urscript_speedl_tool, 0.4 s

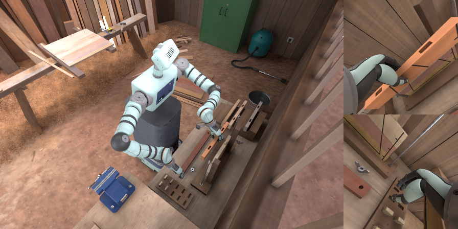R 43 1167 471, 2 100 -1, 80 -2 -60, 23, tips 12 22 105, 17 57 106, 3 57 106. L 278 1024 643, 5 100 -2, -82 6 57, 17, tips 12 -30 105, 17 -60 104, 4 -60 105. Base. Camera 1286, 0 77 64, 100 0 0

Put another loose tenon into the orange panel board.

speedl(in_tool([-0.087, -0.051, 0.106, 0.04, 0.00, -0.01]), a=5) # right
rq_move(182) # right
set_thumb([0.000, 0.000, 0.000]) # right
set_index([0.000, 0.000, 0.000]) # right
set_middle([0.000, 0.000, 0.000]) # right
speedl(in_tool([0.064, -0.098, 0.014, -0.02, 0.00, -0.01]), a=5) # left
rq_move(247) # left
set_thumb([0.000, 0.000, 0.000]) # left
set_index([0.000, 0.000, 0.000]) # left
set_middle([0.000, 0.000, 0.000]) # left
set_base([0.000, 0.000, 0.000])
